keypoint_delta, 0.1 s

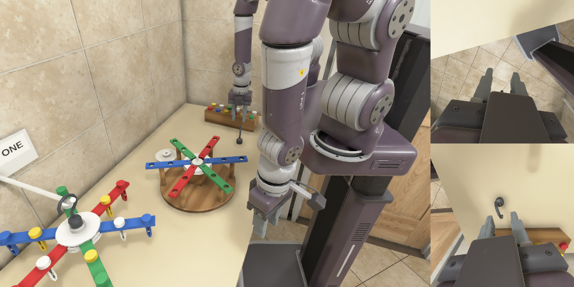R 109 531 982, 1 100 -1, -97 1 25, 34. L 120 479 374, 1 100 1, 72 -1 70, 38. Base. Camera 1465, 0 56 83, 100 -1 0

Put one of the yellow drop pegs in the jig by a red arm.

R514502557489499479511499522 L500500500500500500500500500 B500500500
